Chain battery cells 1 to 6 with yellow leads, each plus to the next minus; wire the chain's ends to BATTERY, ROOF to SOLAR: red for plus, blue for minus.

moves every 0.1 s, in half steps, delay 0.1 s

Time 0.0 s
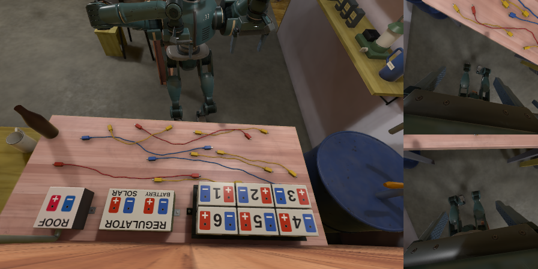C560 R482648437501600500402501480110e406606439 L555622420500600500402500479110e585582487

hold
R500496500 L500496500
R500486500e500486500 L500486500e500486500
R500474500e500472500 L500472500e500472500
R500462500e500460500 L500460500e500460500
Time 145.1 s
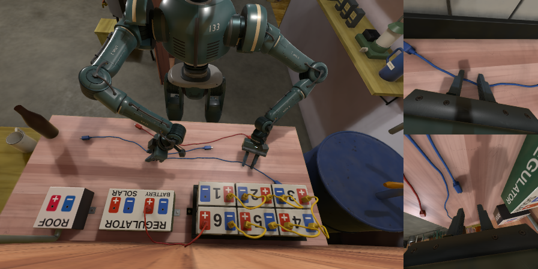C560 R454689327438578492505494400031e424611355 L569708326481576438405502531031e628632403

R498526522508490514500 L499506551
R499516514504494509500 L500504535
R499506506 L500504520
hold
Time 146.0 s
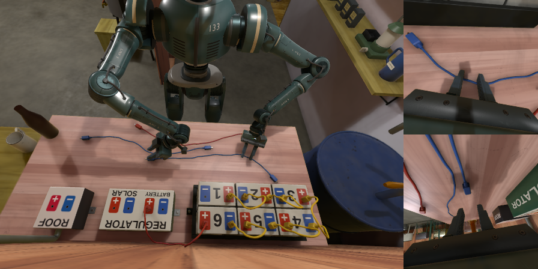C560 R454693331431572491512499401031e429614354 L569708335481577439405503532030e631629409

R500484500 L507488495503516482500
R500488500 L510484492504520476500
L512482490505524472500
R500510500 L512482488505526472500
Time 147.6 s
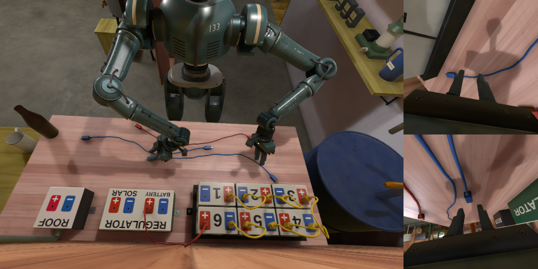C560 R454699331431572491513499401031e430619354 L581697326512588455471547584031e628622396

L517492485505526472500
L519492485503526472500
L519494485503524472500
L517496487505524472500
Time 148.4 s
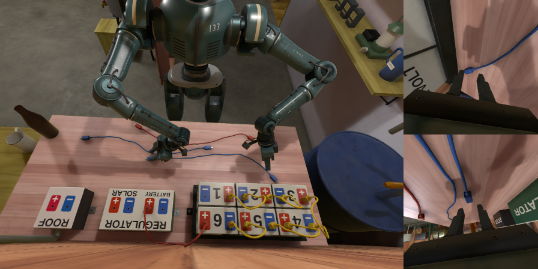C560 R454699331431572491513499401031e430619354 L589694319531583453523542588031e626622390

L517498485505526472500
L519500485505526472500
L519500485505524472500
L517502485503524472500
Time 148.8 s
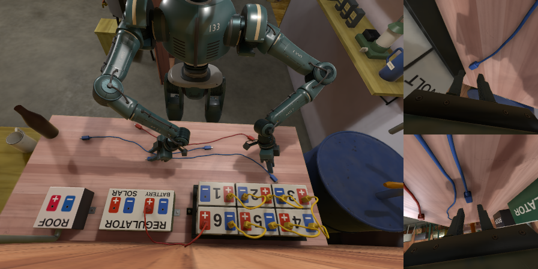C560 R454699331431572491513499401031e430619354 L593694316538578450547531583031e625621388

L517504483503526472500
L519506485505526472500
L517506487505524472500
L514510488505524472500e494496489
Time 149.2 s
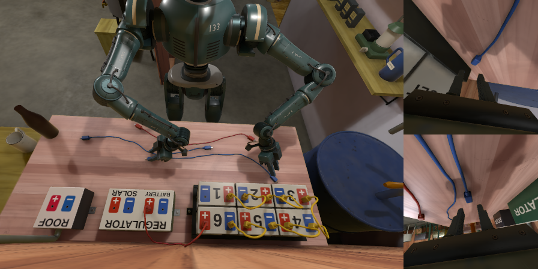C560 R454699331431572491513499401031e430619354 L597695313544571445566516573031e623622387

L512512488505522474500
L512514490502518478500
L507516493503514484500
L505514497501508492500
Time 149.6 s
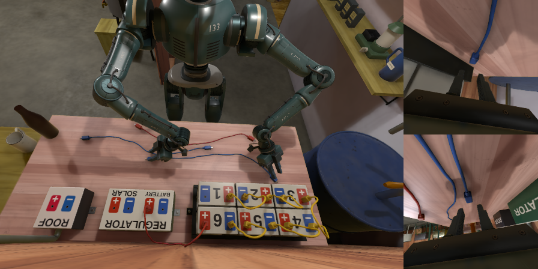C560 R454699331431572491513499401031e430619354 L599697311547564440578501563031e622622384

L502510498
hold
L500500500500500500500
hold
L500500500
hold
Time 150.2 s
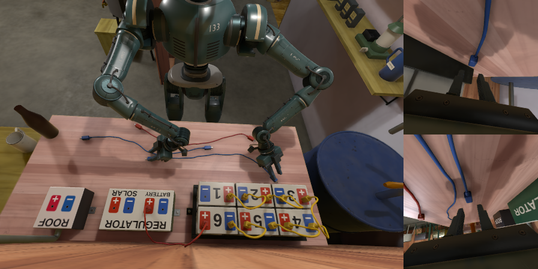C560 R454699331431572491513499401031e430619354 L600699310547564439579499561031e621623384

hold
R496508499502504500500 L500506498
R494514499502508500500 L500514498
R494516501500510500500 L502518498
R496518501500510500500 L502518498
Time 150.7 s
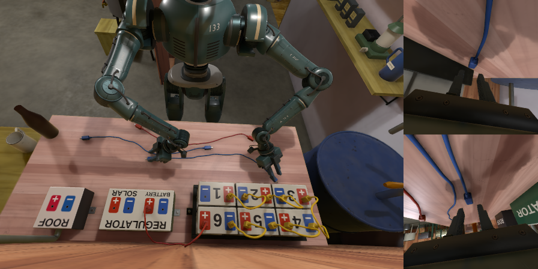C560 R453701331431572494509500400031e431620354 L600701310547564439579499561031e621623384

R496528499 L500528498
R498538500500502500500 L500538498
R500530500 L500530500
R500514500 L500514500
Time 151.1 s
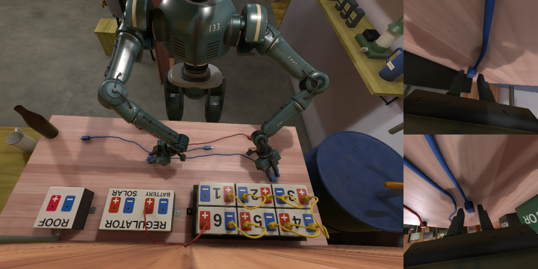C560 R453708331431572497505500400031e432624355 L600707310547564439579499561031e619626383

hold
hold
R500502500500500500469 L500502500500500498469
hold
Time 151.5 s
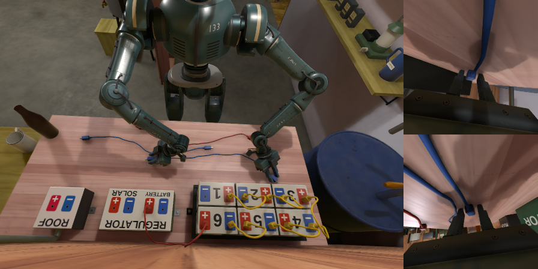C560 R453708331431572496505500400031e433625355 L600708310547564439579499561031e619627382

hold
hold
hold
hold
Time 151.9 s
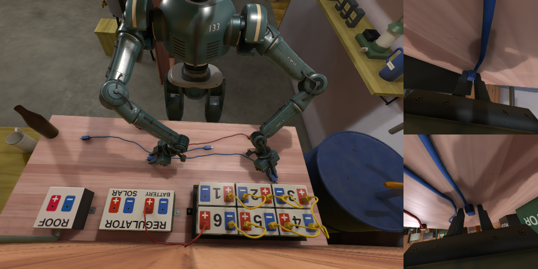C560 R453708331431572496505500400028e433625355 L600708309547563439580499561017e618628382

hold
hold
hold
hold
R500496498500502498500 L498496502499496504500
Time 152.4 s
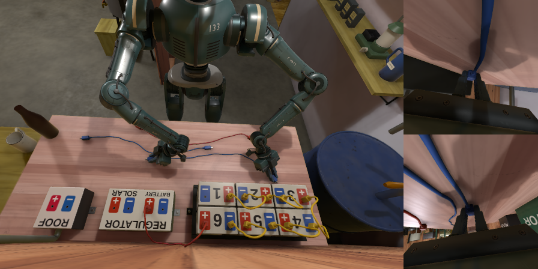C560 R453708331431572496505500400017e433625355 L600708310547563439580499561017e618628382

R501490494497504493500e494486497 L491488502499492508500
R504478487492508488500 L480472500497488514500
R508470481490512486500 L470460499497484518500
R511464474487516481500 L458452496496480524500
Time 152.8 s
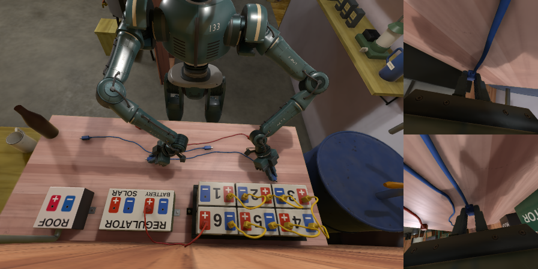C560 R454705329435576497501496400017e431622355 L597704310547566441575506566017e619626382

R514460468486518477500 L452448495497478528500
R514458466484518477500 L450446495497476528500
R514458466484518477500 L450446493495476528500
R515460464484518477500 L451448491495476528500
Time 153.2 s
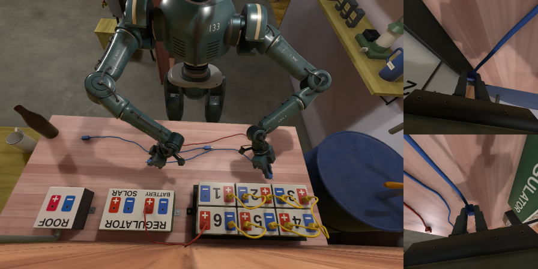C560 R456697323447585496486487402017e425617355 L587693309542573446560521577017e618624381

R515462464484518477500 L451448489495476528500
R513462462484518479500 L449450489495476528500e484486477
R513462462484516477500 L447452488497476530500
R515464462486516477500 L448450486497476530500
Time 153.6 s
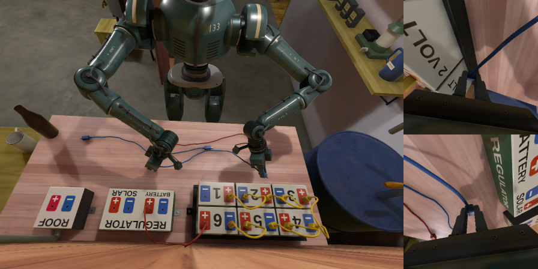C560 R459688315461592492471479407017e420613356 L576682307536579450540535585017e616622377

R515464462484518477500e483482505 L448450486495476528500
R515464460484518477500e489482502 L448452486495476528500
R515464460484516477500 L446454484497476528500
R513466460484516477500 L446454484497476528500
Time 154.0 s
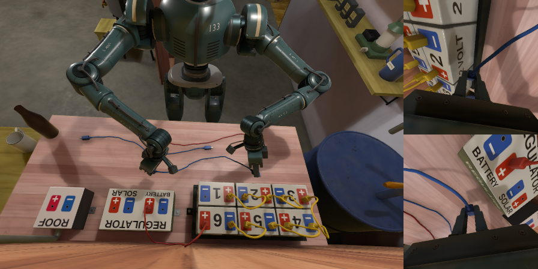C560 R463681307476596485455476414017e416610357 L565672304527584453516544588017e612620372

R515468460484518477500 L446454484495476528500
R516466458484518477500 L446454482495474528500
R516466458484516479500 L447454480495476530500
R516468458484516479500 L447456480495476530500
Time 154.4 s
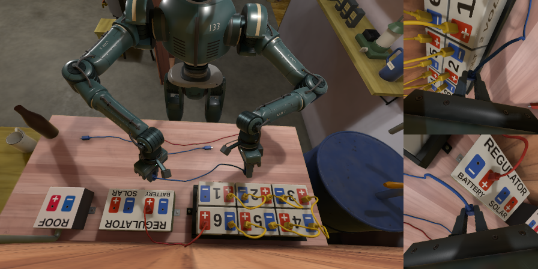C560 R466674298490597476440475424017e413608358 L554662300518587454490548587017e606619367

R516470458484516477500 L445456480497476528500
R516470456482516476500 L443458477497476528500
R516470456482516476500 L443458475495476528500
R518470457484518477500 L446460474495476528500
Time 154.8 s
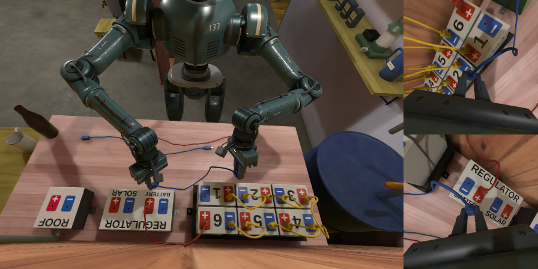C560 R470667289503594465428477435017e412609359 L542653295507589454464545582017e599618362

R518472457484518477500 L444462473497476528500
R518476455484516477500 L444464472497476530500
R516478454482516476500e502500498 L443464469495476530500
R516484456482516476500 L445468466495476528500e457492480
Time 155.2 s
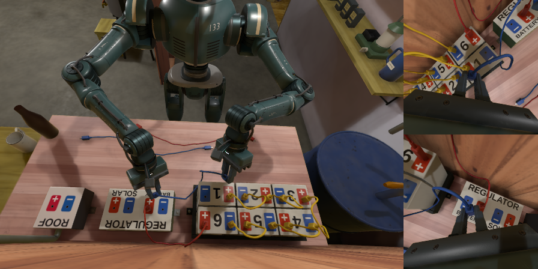C560 R473661279513588454417484447017e413610359 L530645289497588452441538572017e591617358

R515492462484516479500 L448474464495476528500e459492482
R513512474484516479500 L452486465495476530500
R509528483484516479500 L459504470497476530500
R505542493484514479500 L473526479497474528500
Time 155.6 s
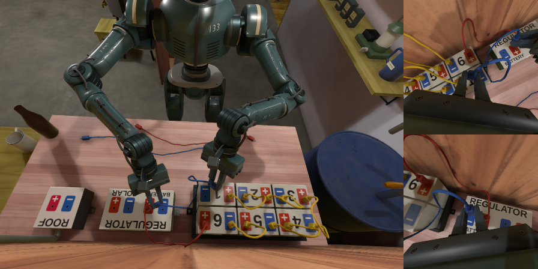C560 R477662272520578441409493459017e413612359 L519641281488584447423525558017e583617354

R502550500487512481500 L484544487495474528500
R501554504492508488500 L492560497495476528500
R501550504495504493500 L498564502497478526500
R500546502 L500558502498482522500
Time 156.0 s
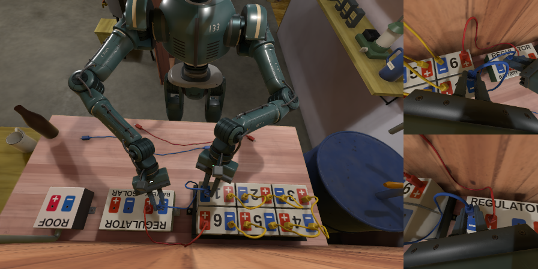C560 R477672272524571434406500467017e411621361 L516651279481579442410510542017e582625356

R498538502 L500548502497488516500
R500526502 L500532502498494510500
R502514502 L500516502499496504500
R502506500 L500506500
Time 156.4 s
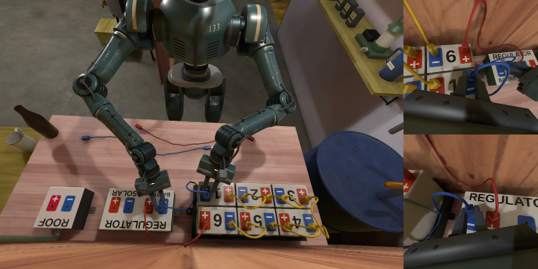C560 R477679272524570433406501467017e411625362 L516660280478576439406501535017e584634359

hold
hold
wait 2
R500506500498500500500 L500508502
R500512500 L497518504500502498500
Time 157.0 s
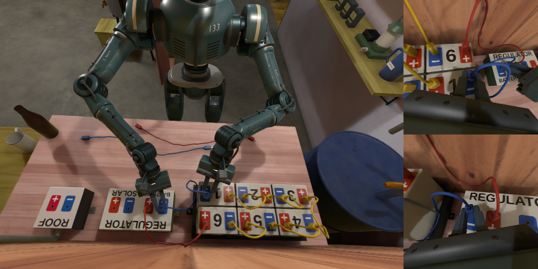C560 R477680272524570433406501467017e411626362 L516660280479576439406501534017e584634360

R500518500 L500522502
R500518502 L500518500
R497518504 L502516502
R497520506 L505522505
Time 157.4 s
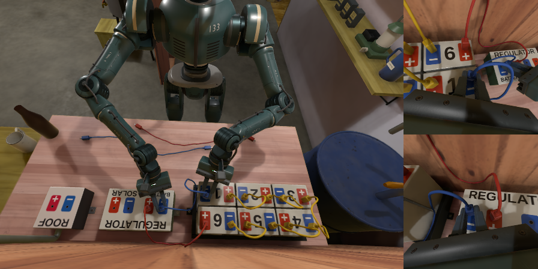C560 R477683272524570432406501467017e412628363 L516664280478576439406502535017e584636360

R497538504e506510501 L504538503
R498558502e512518502 L502554500
R498562502e514520501 L504558501
R498562502 L502558498
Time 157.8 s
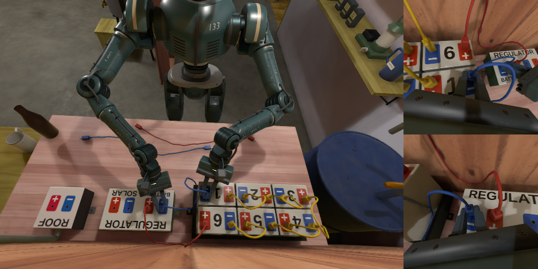C560 R477684273525567430406501467017e412629363 L516665280477574436406502535017e584637361

R498536500 L502538498
R498508500 L501514496e494486491
R500502500 L500508498
R500500500
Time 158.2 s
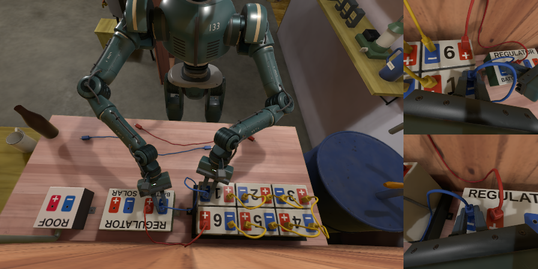C560 R477685273525568431406501467017e412629363 L516665280478575438407502535017e585637361

hold
hold
L504522503494498501500
L505536505491498504500
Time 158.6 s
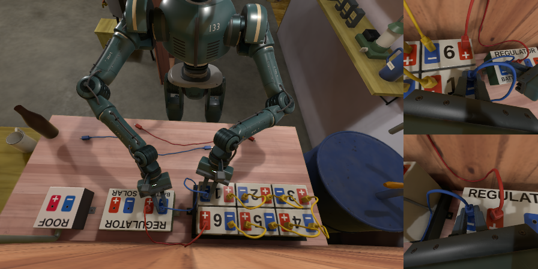C560 R477685272524569432406501467017e413628363 L516665280478576439406502535017e584636361

L504548503507500497500
L502556498526500489500
L504562501522498492500
L504558503506498499500
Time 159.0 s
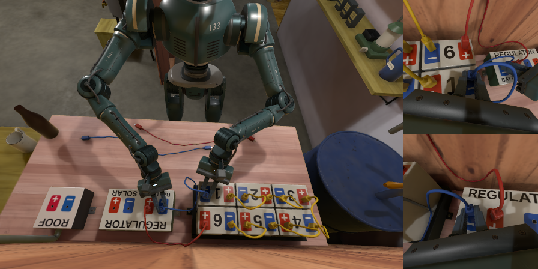C560 R477685272524569432405501467017e413628362 L516666280478576438406502535017e584636361

L504534503502500498500
L502508500
L502502500
hold
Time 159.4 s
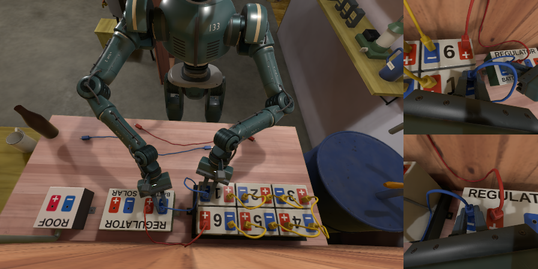C560 R477685272524569432406501467017e413628363 L516666280478575438406502535017e584637361

hold
L504534503
L505562505
L505568505
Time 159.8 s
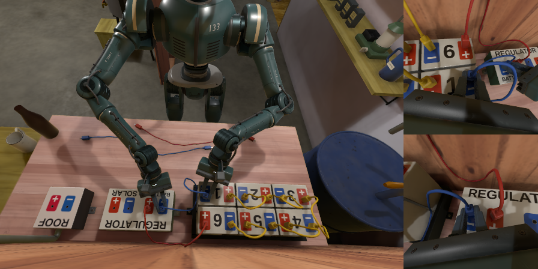C560 R477685272524570432406501467017e413628362 L516666280478576439406502535017e584637361

L505564505
L504538503e498500498
L502510500e496488491
L502504500e494488491
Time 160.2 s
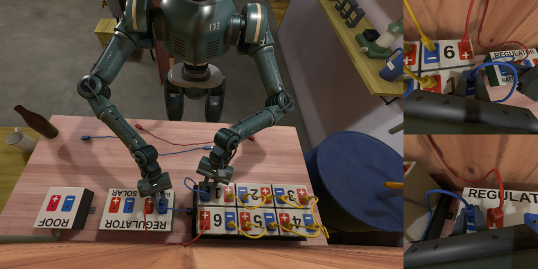C560 R477685272524569432406501467017e413628362 L516666280477574436407502535017e585637362

L500502502
hold
hold
R498500500500500500514 L502502502502500500514
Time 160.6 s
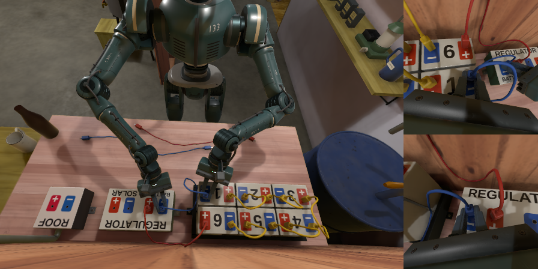C560 R477685272524570432406501467017e412628363 L516666280479576439406502535017e584636360

hold
hold
hold
R500498502 L500496502
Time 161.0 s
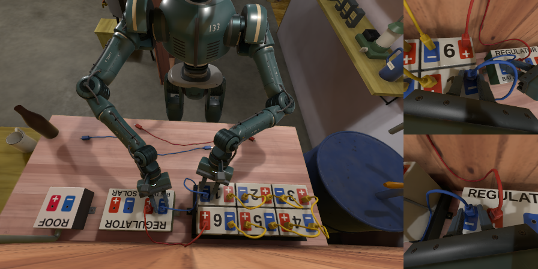C560 R477685272524570432406501467031e412628363 L516666280478577440406501535031e584636361

R499492506 L501490504
R498484512502500502500 L504476509498502498507
R496478513503500507500 L505460515499506494500
R497478514504498511500 L507444520501510486500
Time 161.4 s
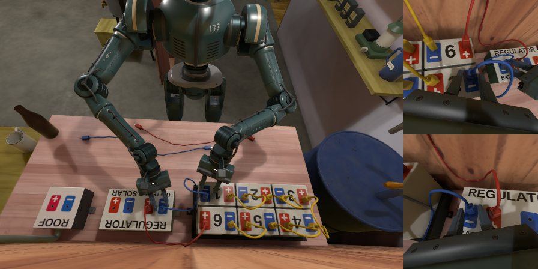C560 R477682274523570433406500467031e411627363 L516663282479577440407503536038e585635360

R496484509509498516500 L507432520502516480500
R497486508513498521500 L509428518502522476500
R499484506514496525500 L511428518503524472500
R499470506514496525500 L516436521503524470500
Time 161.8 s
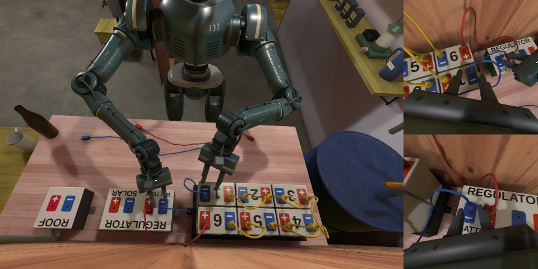C560 R476679276515577438407490465031e412623361 L518648286483581443414516548038e586627358

R496452509516496525500e524450480 L524452527503526470500
R493436515516496525500 L535476533505526470500
R494424521516494525500 L546498539505526470500
R494426531518494524500 L551518544503524470500
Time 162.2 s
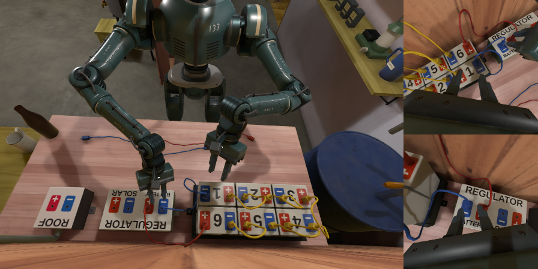C560 R475668279502585447411477460031e416613357 L524640292491585448429531564038e588618356

R490438543520496522500 L553530546503524470500e549496523
R487458559520496522500 L551538546503526472500e546498525
R481480572520494522500 L551542546505526472500
R475498579520494522500 L548546547505524470500
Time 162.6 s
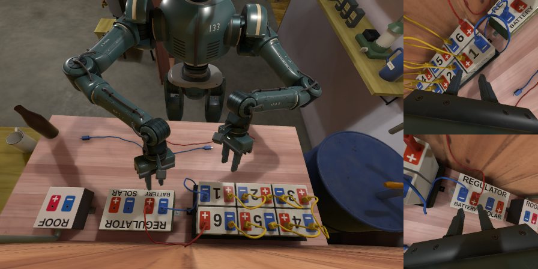C560 R472656289489591459418469453031e418603357 L535646302500587451451543576038e598617361

R471512580521494520500 L546546547505524470500
R469520580521494520500e478492510 L547546545503524470500
R465526581523496518500e478494510 L547546545503524470500
R465530579523496518500 L546546547505524470500
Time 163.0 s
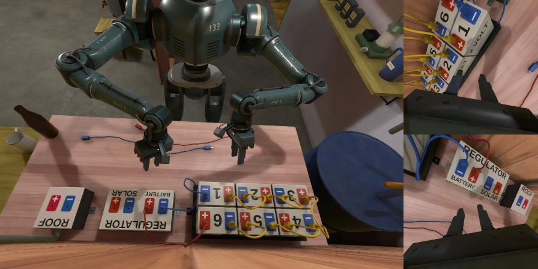C560 R466658306476593472426464444031e413601358 L545656312511587453475548584038e606618367

R465534579525496519500 L544548549505524470500
R464534577525494517500 L542548546505526470500
R464534575525494517500 L542548546505526470500
R464536575525496517500 L542548548505524470500
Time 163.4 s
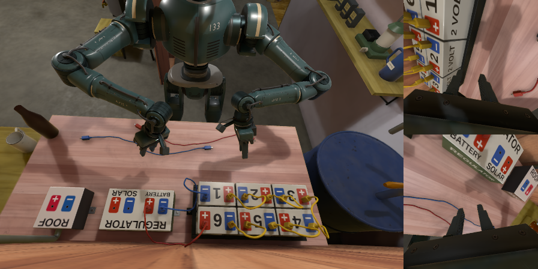C560 R458665323465593487433466435031e409602360 L554666322521586453502548588038e612619372

R464536575525496517500e484514507 L542548548505524470500
R462536572526496515500e488500508 L542548550506524469500
R462538572526496515500e495492503 L542546550506524469500
R465538571526496513500e493504503 L540544550505522470500
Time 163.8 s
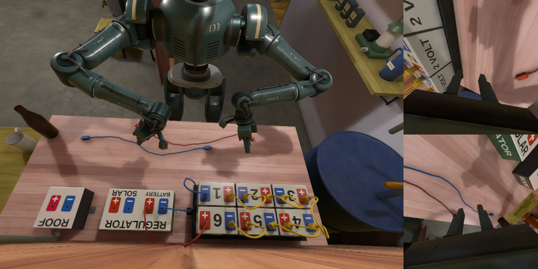C560 R450673338454589503439471426031e406605362 L563676333532582452528540587038e617622378

R465540571528496513500e493510503 L539546552505522470500
R462542572528496513500e498506500 L537546554505524470500
R463542570526496513500e500508502 L535546555505524470500
R465544569526496511500e495522503 L534544557508522469500
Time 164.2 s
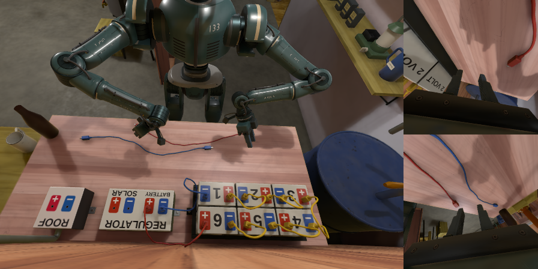C560 R442681354445582518444480420031e405605363 L571685344540576449551528581038e620624383

R465546569528496511500e495530503 L534540559508522469500
R465546567528496511500 L530536556505522470500
R468546563526496511500 L525534553505522470500
R472544556523498510500 L519528542505520474500
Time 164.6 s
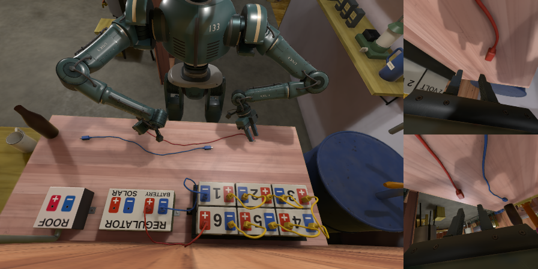C560 R434691368438572531448492415031e405611363 L578694356548568445568511572038e621628386

R478540543517498507500 L511522528504514480500
R487530526511500504500 L507516518504508487500
R494518513506500503500 L502512509503504492500
R497510504 L502508502
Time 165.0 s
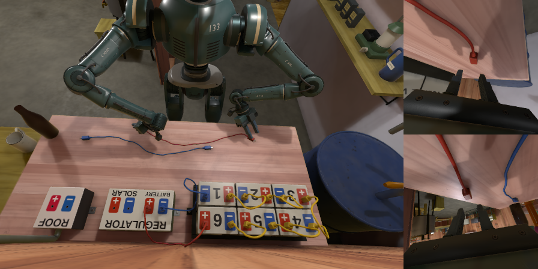C560 R430698376434564539449499414031e405618364 L580698362551563442575499566038e620632386

hold
hold
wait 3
R500518500502498498500 L498520500e491506492
R500534500 L498538500500498502500e485516491
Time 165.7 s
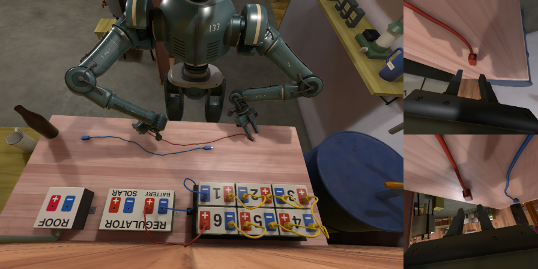C560 R430699376434564539449499414031e406619364 L580699362551563442576499566038e619632386

R500540500 L498544500e487520494
R500534500 L500536500
R500522500 L500522500
R500512500 L500510500
